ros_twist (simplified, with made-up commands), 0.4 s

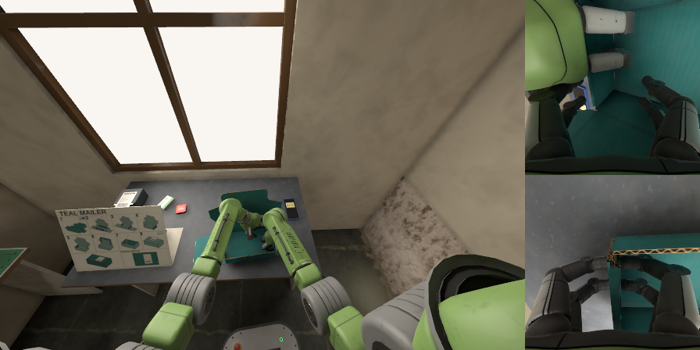R 462 -124 17, 1 -5 -100, 2 100 -5, 6, tips 18 -6 125, 18 16 125, -18 17 126, -18 -5 128. L 528 -74 76, 4 -52 -85, 5 85 -52, 83, tips 18 50 147, 18 -49 146, -18 -50 147, -18 50 147. Base. Camera 109 -13 868, 70 -10 -70, -14 -99 0

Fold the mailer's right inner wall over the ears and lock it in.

right_twist: {linear: {x: 0.000, y: 0.001, z: 0.000}, angular: {x: 0.00, y: 0.00, z: 0.00}}
right_gripper: {position: 0.000}
right_thumb: {thumb_x: 0.000, thumb_y: 0.000, thumb_z: 0.000}
right_index: {index_x: 0.000, index_y: 0.000, index_z: 0.000}
right_middle: {middle_x: 0.000, middle_y: 0.000, middle_z: 0.000}
right_ring: {ring_x: 0.000, ring_y: 0.000, ring_z: 0.000}
left_twist: {linear: {x: 0.002, y: 0.009, z: -0.012}, angular: {x: 0.00, y: 0.00, z: 0.05}}
left_gripper: {position: 0.083}
left_thumb: {thumb_x: 0.000, thumb_y: 0.000, thumb_z: 0.000}
left_index: {index_x: 0.000, index_y: 0.000, index_z: 0.000}
left_middle: {middle_x: 0.000, middle_y: 0.000, middle_z: 0.000}
left_ring: {ring_x: 0.000, ring_y: 0.000, ring_z: 0.000}
cmd_vel: {linear: {x: 0.000, y: 0.000}, angular: {z: 0.000}}
